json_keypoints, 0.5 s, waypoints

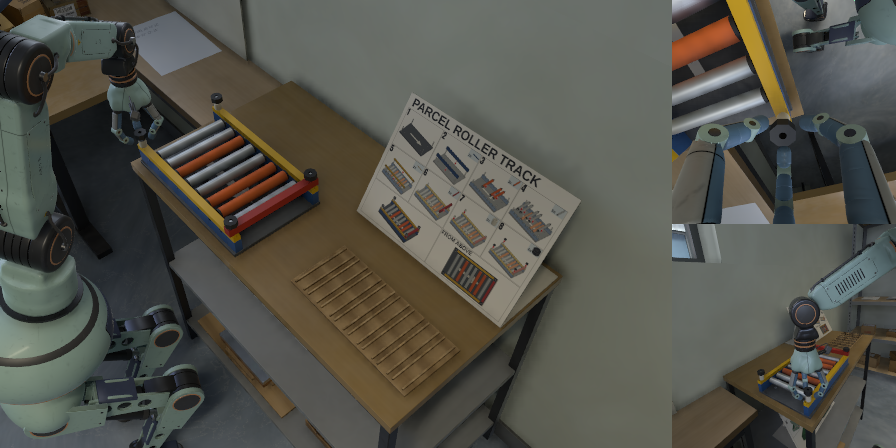R 240 264 97, 0 -1 -100, -84 55 0, 40, tips 0 -28 147, 25 14 147, -24 14 146. Base. Camera 155 -1009 1108, 28 60 -75, 90 -43 0
{"arm": {"points": [240.2, 264.7, 217.3, 264.9, 247.4, 97.3, 214.4, 280.6, 97.3], "thumb": [0.0, -28.1, 146.5], "index": [24.7, 14.3, 147.0], "middle": [-24.2, 14.0, 146.4]}, "base": [0.0, 0.0, 0.000]}

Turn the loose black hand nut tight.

{"arm": {"points": [236.5, 262.2, 218.3, 262.7, 278.1, 98.4, 212.3, 245.2, 98.2], "thumb": [0.0, -28.2, 146.5], "index": [24.6, 14.2, 147.0], "middle": [-24.3, 14.3, 146.5]}, "base": [0.2, -0.2, 0.000]}
